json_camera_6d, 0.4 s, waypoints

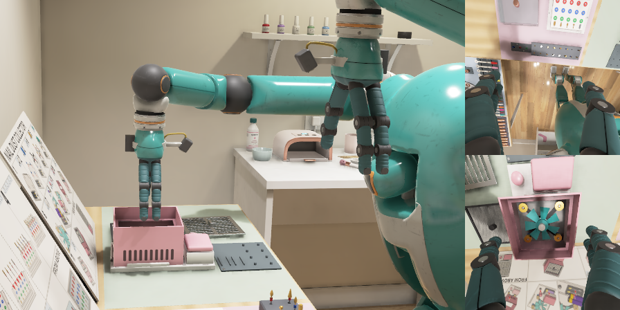R -167 91 1266, -5 97 22, 18 22 -96, 126, tips 0 -76 145, 12 76 146, -12 76 146. L 154 -7 851, -4 98 21, -25 -22 94, 126, tips 0 75 145, 12 -74 147, -12 -74 147. Base. Camera 481, 4 -98 -21
{"right": {"position": [-0.167, 0.091, 1.266], "rotation": [0.982, 0.010, 0.187, 0.180, 0.224, -0.958], "gripper": 0.126, "thumb": [0.000, -0.076, 0.145], "index": [0.012, 0.076, 0.146], "middle": [-0.012, 0.076, 0.146]}, "left": {"position": [0.154, -0.007, 0.851], "rotation": [-0.968, 0.011, -0.250, -0.247, -0.216, 0.945], "gripper": 0.126, "thumb": [0.000, 0.075, 0.145], "index": [0.012, -0.074, 0.147], "middle": [-0.012, -0.074, 0.147]}, "base": [0.000, 0.000, 0.000]}

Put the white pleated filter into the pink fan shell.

{"right": {"position": [-0.168, 0.090, 1.269], "rotation": [0.982, 0.010, 0.187, 0.180, 0.224, -0.958], "gripper": 0.114, "thumb": [0.000, -0.063, 0.146], "index": [0.012, 0.062, 0.146], "middle": [-0.012, 0.062, 0.147]}, "left": {"position": [0.154, -0.007, 0.851], "rotation": [-0.968, 0.011, -0.251, -0.247, -0.213, 0.945], "gripper": 0.126, "thumb": [0.000, 0.075, 0.145], "index": [0.012, -0.074, 0.147], "middle": [-0.012, -0.074, 0.147]}, "base": [0.000, 0.000, 0.000]}
